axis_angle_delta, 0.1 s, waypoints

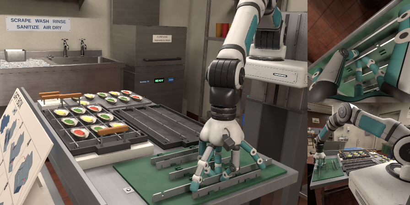R 679 296 15, 1 5 -100, -11 -99 -5, 15, tips 0 -14 147, 111 -36 129, 10 12 146, -9 13 146, -111 -36 130. Base. Camera 1217 712 377, -59 -76 -26, -80 60 3

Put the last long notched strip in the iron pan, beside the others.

position: 0.0 0.0 -0.1; rotation: 0.26 0.97 0.03 0.1; gripper: 1.1; thumb: 0.0 0.9 -0.2; index: 0.0 0.0 0.0; middle: 0.0 0.0 0.0; ring: 0.1 -0.2 0.1; little: -0.1 0.0 -0.1
base: 0.0 0.0 0.0
